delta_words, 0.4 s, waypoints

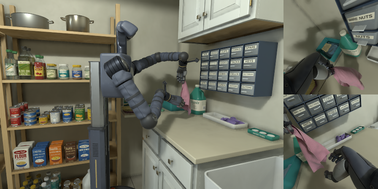R 286 234 1257, 28 52 80, 95 -1 -32, 39, tips 15 20 124, 21 73 125, 4 74 125, -13 74 122, -28 76 109. L 347 73 1349, 0 100 0, -17 0 -99, 0, tips 14 -42 125, 22 -51 126, 4 -49 125, -13 -47 122, -27 -49 109. Base. Camera 1286, 0 13 99, 100 -1 0

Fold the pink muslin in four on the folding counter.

R right 3 up 3 away 14 tipaway 3 cw 3 open 1t500501500i500500500m500500500r500501500l500501500 L right 0 open 1t502483494i498510496m500503498r500500500l500500500 B500500500
